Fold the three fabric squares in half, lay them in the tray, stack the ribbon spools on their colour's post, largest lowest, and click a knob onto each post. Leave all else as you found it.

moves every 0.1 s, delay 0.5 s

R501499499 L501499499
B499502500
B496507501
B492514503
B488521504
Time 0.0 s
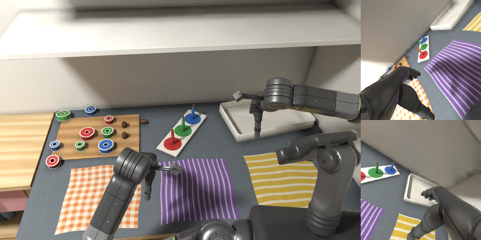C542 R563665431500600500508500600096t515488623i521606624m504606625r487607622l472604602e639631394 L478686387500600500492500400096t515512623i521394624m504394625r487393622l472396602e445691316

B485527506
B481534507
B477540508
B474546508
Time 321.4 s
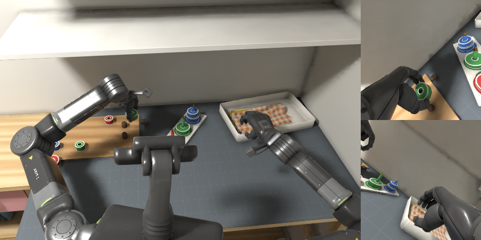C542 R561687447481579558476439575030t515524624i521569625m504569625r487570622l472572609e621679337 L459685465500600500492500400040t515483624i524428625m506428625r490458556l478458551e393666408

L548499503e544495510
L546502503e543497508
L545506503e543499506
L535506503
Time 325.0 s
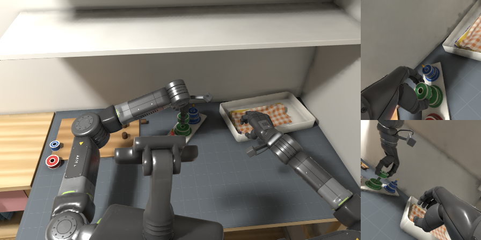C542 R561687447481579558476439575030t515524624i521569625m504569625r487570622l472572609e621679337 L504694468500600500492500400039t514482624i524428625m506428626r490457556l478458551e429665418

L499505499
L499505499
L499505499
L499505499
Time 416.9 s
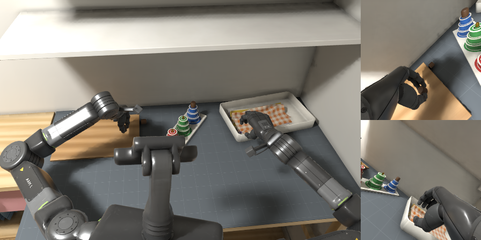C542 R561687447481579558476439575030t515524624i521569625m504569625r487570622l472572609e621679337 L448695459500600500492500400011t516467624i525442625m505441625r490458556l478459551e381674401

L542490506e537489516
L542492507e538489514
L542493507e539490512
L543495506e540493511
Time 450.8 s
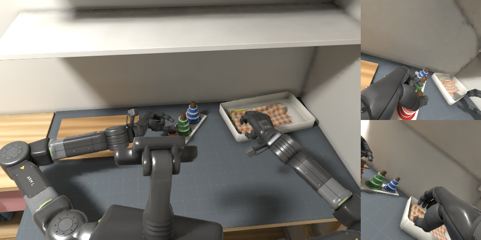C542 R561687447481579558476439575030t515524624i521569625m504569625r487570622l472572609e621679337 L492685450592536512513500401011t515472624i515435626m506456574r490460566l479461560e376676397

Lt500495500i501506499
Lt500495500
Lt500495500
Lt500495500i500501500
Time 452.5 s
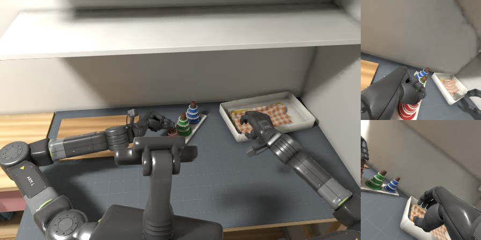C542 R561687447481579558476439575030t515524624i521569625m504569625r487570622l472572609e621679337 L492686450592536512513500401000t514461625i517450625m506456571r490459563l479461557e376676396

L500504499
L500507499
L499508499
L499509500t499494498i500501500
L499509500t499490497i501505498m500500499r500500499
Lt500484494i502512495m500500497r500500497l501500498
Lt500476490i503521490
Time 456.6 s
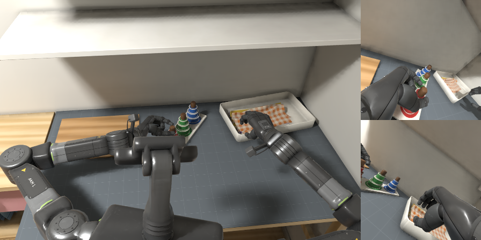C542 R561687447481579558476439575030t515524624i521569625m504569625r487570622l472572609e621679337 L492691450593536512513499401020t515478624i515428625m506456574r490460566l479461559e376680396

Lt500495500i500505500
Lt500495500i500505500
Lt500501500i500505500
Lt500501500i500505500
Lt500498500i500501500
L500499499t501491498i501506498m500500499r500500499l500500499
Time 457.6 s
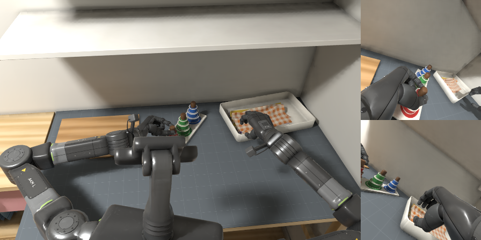C542 R561687447481579558476439575030t515524624i521569625m504569625r487570622l472572609e621679337 L492691450592536512513499401010t515472625i515438626m506456574r490460566l479461559e376680396

Lt501490498m500500497r500500497
Li501509497m500500497r500500497l500500498
Lt501490497m500500497r500499497l500500498
Lt501489497m500500497
Lm500500497r500499498l500499498
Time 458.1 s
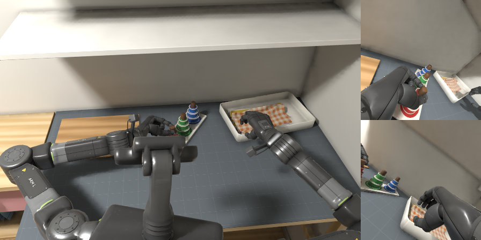C542 R561687447481579558476439575030t515524624i521569625m504569625r487570622l472572609e621679337 L492691449592536512513499401008t515470625i515439625m507456570r490460562l479460555e376680396

Li502510497m500500497
Lt502488497m500499498r499499498
Li502511497l500499499
L499498499r500499499
L499497499t501487496r500498499
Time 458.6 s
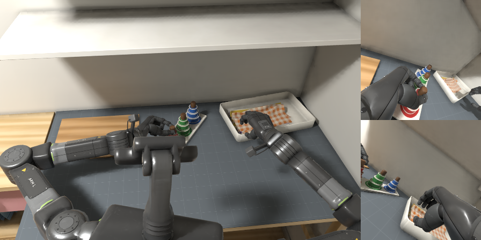C542 R561687447481579558476439575030t515524624i521569625m504569625r487570622l472572609e621679337 L492691449592536512513499401008t515470625i515439625m507456565r490459558l479460553e376680396

Lt502487496i502512496
L500496499
Lt502486496i502513495
L499496499t503484496i502515495
Lt503482494i502516494
hold
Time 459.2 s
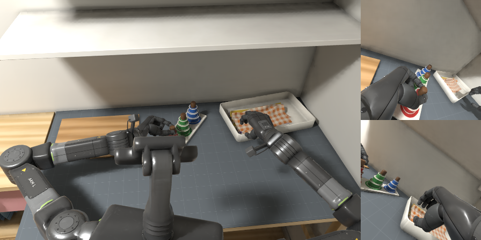C542 R561687447481579558476439575030t515524624i521569625m504569625r487570622l472572609e621679337 L492691449592536512513499401008t514470624i516439625m507455563r490457556l478458551e376680396

Lt504482494
hold
hold
hold
L499499499
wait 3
Lt504486496i502513496
Lt502495499i501505499
Lt500501500i500499500
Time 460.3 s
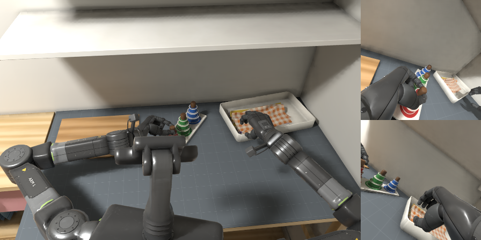C542 R561687447481579558476439575030t515524624i521569625m504569625r487570622l472572609e621679337 L492691449592536512513499401007t514469624i515439625m507455563r490457556l478458551e376680396

Lt500501500i500499500
Lt500501500i500499500
Lt500501500i500498500
Lt501504500i500495500m500500501r500501501l500500501
Lt501510500i500490500m500502504r500502504l500501504
L500499499t501514500i500486500m500503505l501503504
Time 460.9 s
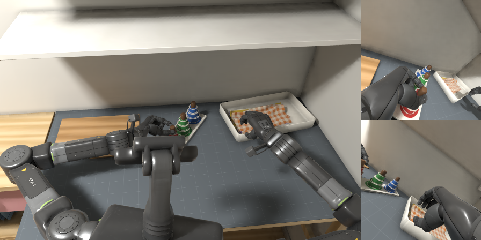C542 R561687447481579558476439575030t515524624i521569625m504569625r487570622l472572609e621679337 L492691449593536512513500401011t513472625i515437626m507455563r490457556l478458551e376680396

Lt501516500i500483500m500501507r500502506l500501504
Lt501517500i500483500m499500506r500500504l500500503
Lt501517500i500483500m499499505r500500504l500500503
Lt500517499i500484499r500500502
Lt500515498i500486498r500500502l501500502
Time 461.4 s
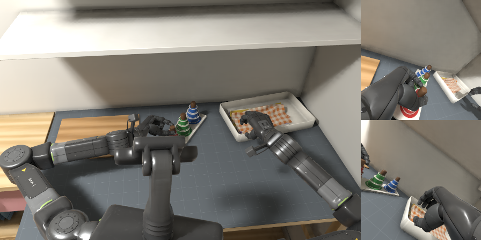C542 R561688447481579558476439575030t515524624i521569625m504569625r487570622l472572609e621679337 L492691449593536512513500401021t514479625i515429626m507456566r490458558l478459553e376680396

Lm500500501r500500502
hold
Lr500501501l500501501
hold
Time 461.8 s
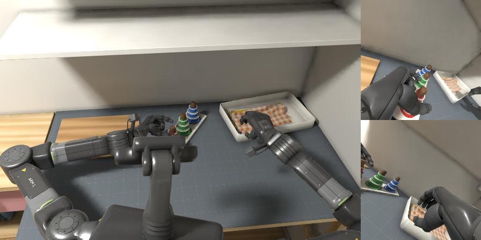C542 R561688447481579558476439575030t515524624i521569625m504569625r487570622l472572609e621679337 L492691449592536512513499401054t515500625i515406626m506457573r490459564l478460557e376680396

hold
hold
hold
hold
hold
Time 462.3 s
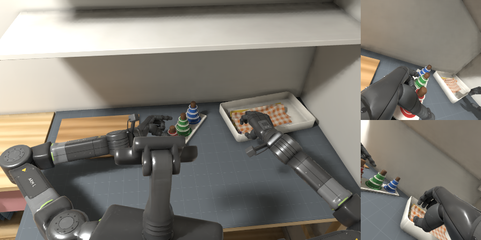C542 R561687447481579558476439575030t515524624i521569625m504569625r487570622l472572609e621679337 L492691449592536512513499401072t515513623i515395624m506456574r490460566l478461560e376680396

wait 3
L499498499
L497492499
L494485498
L489477497
L484473494500500501500
L479473491501501505500
L476478487502501510500
L475483486503501514500
L477487485502501515500
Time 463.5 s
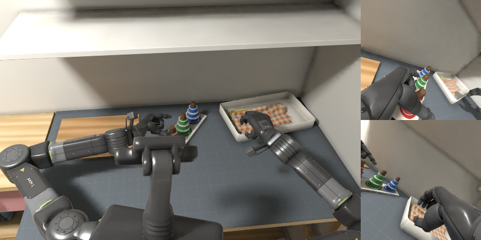C542 R561687447481579558476439575030t515524624i521569625m504569625r487570622l472572609e621679337 L491687449592536512513499401072t515513623i515395624m506456574r490460566l478461560e375678395

L479489485502501516500
L479491485502501517500e492485487
L479491485503501517500e492486487
L477492485503500517500
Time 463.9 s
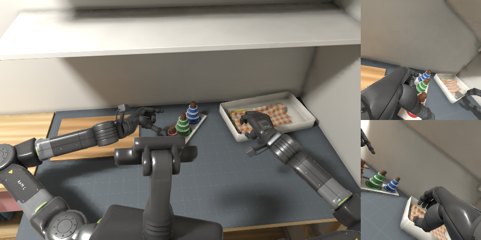C542 R561687447481579558476439575030t515524624i521569625m504569625r487570622l472572609e621679337 L482679445588545512512503401072t515513623i515395624m506456574r490460566l478461560e369671389

L477493484503500517500
L477493485503499517500
L478493485503498516500
L478493485503497516500
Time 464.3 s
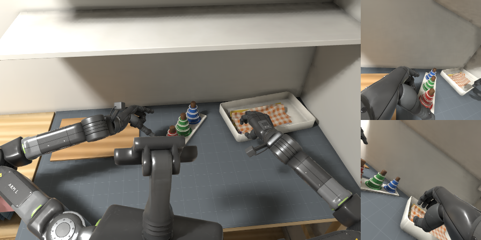C542 R561687447481579558476439575030t515524624i521569625m504569625r487570622l472572609e621679337 L473676440577563513510508401072t515513623i515395624m506456574r490460566l478461560e366665383

L478494485503497516500
L479495485502497516500
L483497488502497513500
L488498491502498510500
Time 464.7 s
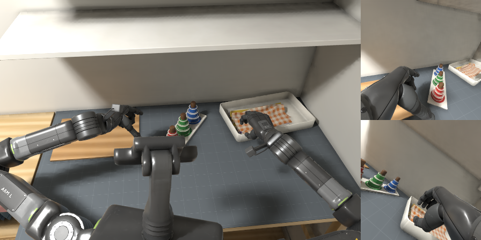C542 R561687447481579558476439575030t515524624i521569625m504569625r487570622l472572609e621679337 L464674435561577517509515401072t515513623i515395624m506456574r490460566l478461560e363663379

hold
L497498498
hold
hold
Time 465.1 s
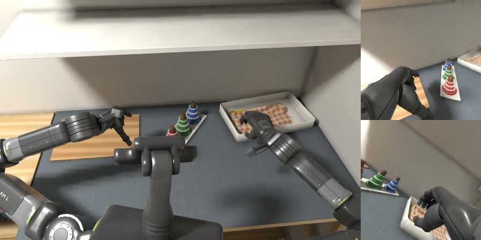C542 R561687447481579558476439575030t515524624i521569625m504569625r487570622l472572609e621679337 L455673430545587522510520402072t515513623i515395624m506456574r490460566l478461560e363661377

R501497495t500495500i500505500m500505500r500505500l500506500 L500499499
R503496489t500489500i500511500m500511500r500511500l500511500
R505494483t500484500i500515500m500515500r500513500l500515500
R507493478t500483500i500517500m500517500r500515500l500515498
R507492476t500483500i500517500m500517500r500517499l500514496
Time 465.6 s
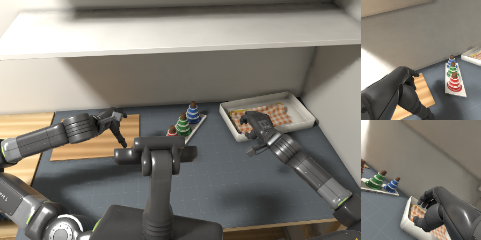C542 R561687447481579558476439575030t515524624i521569625m504569625r487570622l472572609e621679337 L454673429540588523509521403072t515513623i515395624m506456574r490460566l478461560e363660377

R508492476t500483499i500514500m500517500r500518499l500514494
R507492476t500485498i500513498m500515500r500516500l500512494
R507492476i500509499l500507497
R507492475r500504500
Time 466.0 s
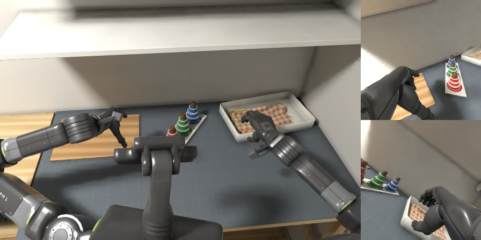C542 R562686441481579558476439575063t515508624i521586626m504586625r487585622l472589609e622678332 L454673429540588523509521403072t515513623i515395624m506456574r490460566l478461560e363660377

R508492476
R506493481t500499500
R504495487
R502497493
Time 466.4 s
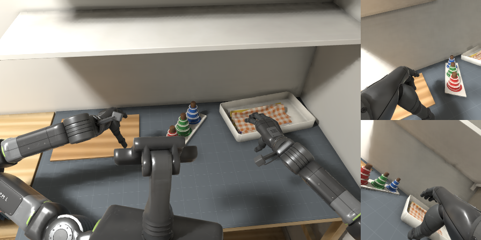C542 R565683432481579559476439575096t515489623i521604624m504605625r487606622l472604602e624677323 L454673429540588523509521403072t515513623i515395624m506456574r490460566l478461560e363660377

hold
hold
hold
hold
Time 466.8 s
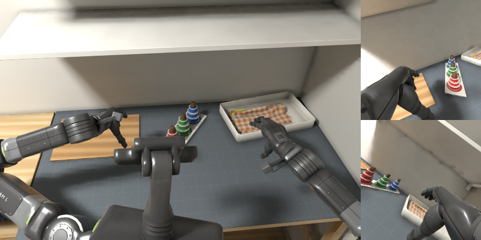C542 R568681425481579559476438575096t515487623i521606624m504606625r487607622l472603603e624675314 L454673429540588523509521403072t515513623i515395624m506456574r490460566l478461560e363660377

hold
hold
hold
hold
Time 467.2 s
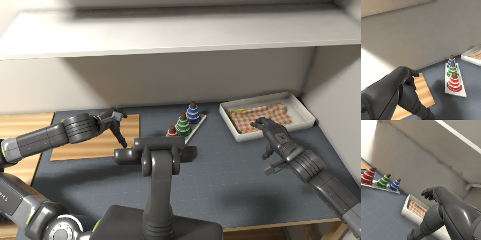C542 R568681425481579558476439575096t515487623i521606624m504606625r487607622l472603603e624675314 L454673429540589523509521403072t515513623i515395624m506456574r490460566l478461560e363660377

hold
hold
hold
hold
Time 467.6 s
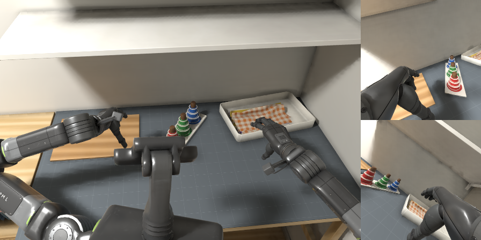C542 R568681425481579558476439575096t515487623i521606624m504606625r487607622l472603603e624675314 L454673429540589523509521403072t515513623i515395624m506456574r490460566l478461560e363660377

hold
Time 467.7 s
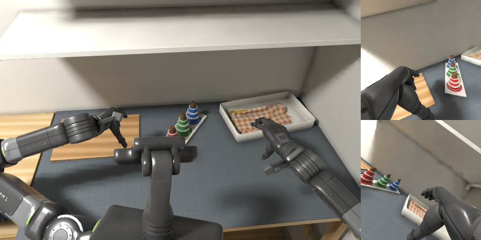C542 R568681425481579558476439575096t515487623i521606624m504606625r487607622l472603603e624675314 L454673429540589523509521403072t515513623i515395624m506456574r490460566l478461560e363660377

hold
hold
hold
hold
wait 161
done
